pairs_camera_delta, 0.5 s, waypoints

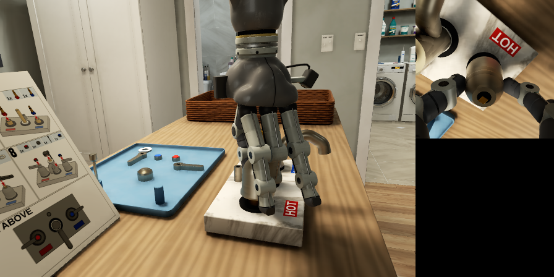R 80 50 465, 5 96 28, 26 26 -93, 44, tips 0 -35 175, 30 103 173, 0 32 178, -30 96 176. Base. Camera 1117, -5 -96 -28

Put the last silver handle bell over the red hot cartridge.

position x=+0 y=+3 z=+1 rotation rx=+0.1 ry=+0.0 rz=+0.0 grip=-15 thumb thumb_x=+0 thumb_y=+12 thumb_z=-3 index index_x=+0 index_y=+6 index_z=-4 middle middle_x=+0 middle_y=-17 middle_z=-5 ring ring_x=+0 ring_y=+0 ring_z=+0 | base forward=+0 left=+0 turn_left=+0.0
